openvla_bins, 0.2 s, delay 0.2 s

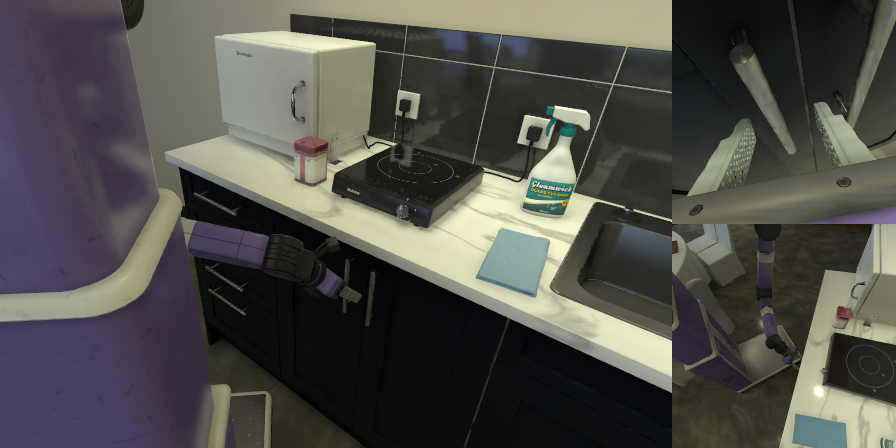R 26 165 1010, 51 38 77, 65 41 -64, 57. Camera 1398, 4 -86 -51

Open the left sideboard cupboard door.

128 128 128 128 128 128 32
